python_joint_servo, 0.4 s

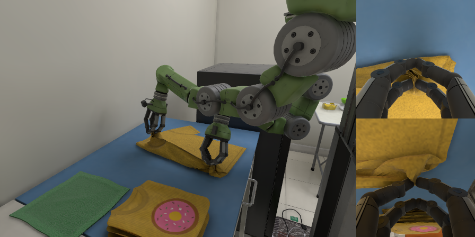R joints -29 -24 27 118 156 128 -1, 344 40 59, 7 46 -89, -99 14 0, 0, tips 18 -9 143, 18 7 143, -18 5 143, -18 -5 143. L joints -30 35 35 35 119 124 -39, 647 -29 108, 20 23 -95, 92 -39 10, 0, tips 18 4 147, 18 -5 148, -18 -9 145, -18 6 144. Torso joints 691. Base. Camera 161 702 488, 41 -84 -35, -90 -43 -1
right.servo_j([-0.498, -0.419, 0.479, 2.058, 2.724, 2.234, -0.025])
right.gripper.move(0.000)
right.move_thumb(0.018, -0.009, 0.143)
right.move_index(0.018, 0.007, 0.143)
right.move_middle(-0.018, 0.005, 0.143)
right.move_ring(-0.018, -0.005, 0.143)
left.servo_j([-0.520, 0.607, 0.610, 0.608, 2.074, 2.163, -0.684])
left.gripper.move(0.000)
left.move_thumb(0.018, 0.004, 0.147)
left.move_index(0.018, -0.005, 0.148)
left.move_middle(-0.018, -0.009, 0.145)
left.move_ring(-0.018, 0.006, 0.144)
torso.move(0.691)
base.move(0.000, 0.000, 0.000)

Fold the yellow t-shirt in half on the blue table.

right.servo_j([-0.438, -0.447, 0.446, 2.084, 2.814, 2.170, -0.041])
right.move_thumb(0.018, 0.014, 0.130)
right.move_index(0.018, -0.026, 0.121)
right.move_middle(-0.018, -0.027, 0.121)
right.move_ring(-0.018, 0.027, 0.121)
left.servo_j([-0.593, 0.575, 0.546, 0.662, 2.084, 1.999, -0.647])
left.move_thumb(0.018, -0.026, 0.126)
left.move_index(0.018, 0.040, 0.112)
left.move_middle(-0.018, 0.029, 0.119)
left.move_ring(-0.018, -0.030, 0.118)
